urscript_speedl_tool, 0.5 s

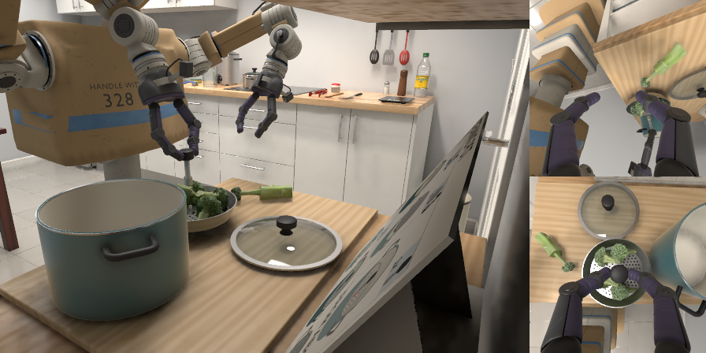R -142 180 674, 40 88 -25, -53 0 -85, 21, tips 0 -17 146, 0 21 146. L -34 192 921, -37 87 -32, 66 0 -75, 52, tips 0 35 146, 0 -34 147. Base. Camera 341, 0 32 95, 100 -2 0

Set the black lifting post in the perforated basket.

speedl(in_tool([-0.005, 0.000, 0.015, 0.00, 0.00, 0.00]), a=5) # right
rq_move(242) # right
set_thumb([0.000, 0.000, 0.000]) # right
set_index([0.000, 0.000, 0.000]) # right
speedl(in_tool([0.000, 0.000, 0.000, 0.00, 0.00, 0.00]), a=5) # left
rq_move(149) # left
set_thumb([0.000, 0.000, 0.000]) # left
set_index([0.000, 0.000, 0.000]) # left
set_base([0.000, 0.000, 0.000])
